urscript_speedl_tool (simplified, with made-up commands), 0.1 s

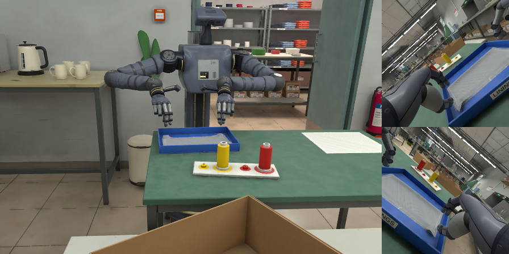R -96 390 1256, 12 90 -41, 27 -43 -86, 30, tips 15 24 124, 24 70 125, 6 69 125, -10 40 66, -22 39 60. L 137 391 1291, -2 90 -43, 5 43 90, 31, tips 15 -24 124, 24 -69 126, 6 -70 125, -10 -40 66, -22 -39 59. Base. Camera 465, 0 31 95, 100 -1 0

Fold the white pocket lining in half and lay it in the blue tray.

right: speedl(in_tool([0.083, -0.024, -0.046, -0.11, 0.00, 0.00]), a=5)
right: rq_move(143)
right: set_thumb([0.000, -0.030, 0.000])
right: set_index([0.000, 0.030, 0.000])
right: set_middle([0.000, 0.030, 0.000])
right: set_ring([0.000, 0.000, 0.000])
right: set_little([0.000, 0.000, 0.000])
left: speedl(in_tool([-0.081, -0.004, -0.017, 0.02, -0.03, -0.08]), a=5)
left: rq_move(174)
left: set_thumb([0.000, 0.000, 0.000])
left: set_index([0.000, 0.000, 0.000])
left: set_middle([0.000, 0.000, 0.000])
left: set_ring([0.000, 0.000, 0.000])
left: set_little([0.000, 0.000, 0.000])
set_base([0.000, 0.000, 0.00])
